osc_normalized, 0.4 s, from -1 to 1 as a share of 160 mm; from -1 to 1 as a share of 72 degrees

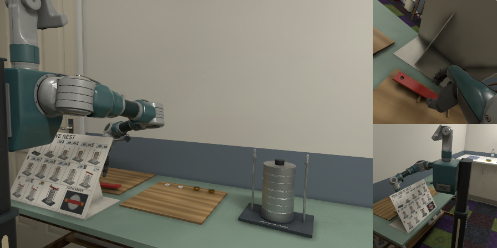R 429 5 63, -1 2 -100, -98 20 1, 42, tips 15 18 124, 23 75 125, 6 75 125, -10 40 66, -21 39 60. Base. Camera -577 -657 416, 96 25 -10, 25 -97 2

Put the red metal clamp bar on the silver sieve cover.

[0.001, 0.030, -0.010, 0.003, 0.002, 0.016, 0.12, 0.000, 0.000, 0.000, 0.000, 0.000, 0.000, 0.000, 0.000, 0.000, 0.000, 0.000, 0.000, 0.000, 0.000, 0.000, 0.000, 0.000, 0.000]
